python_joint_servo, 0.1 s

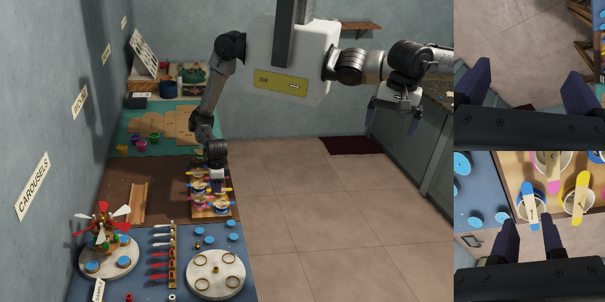R joints 1 21 -37 118 18 -105 98, 313 -139 139, 0 0 -100, -82 -57 0, 32. L joints 147 78 -127 122 109 -100 42, 369 402 583, 0 0 -100, 0 -100 0, 94. Torso joints 554. Base. Camera 1298 408 1000, -76 -39 -53, -47 88 3
right.servo_j([0.019, 0.372, -0.641, 2.057, 0.320, -1.828, 1.718])
right.gripper.move(0.032)
left.servo_j([2.561, 1.354, -2.220, 2.130, 1.905, -1.747, 0.740])
left.gripper.move(0.094)
torso.move(0.554)
base.move(0.000, 0.000, 0.000)

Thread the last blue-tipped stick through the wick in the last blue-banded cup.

right.servo_j([0.042, 0.366, -0.627, 2.129, 0.346, -1.923, 1.734])
right.gripper.move(0.068)
left.servo_j([2.562, 1.353, -2.219, 2.129, 1.906, -1.748, 0.740])
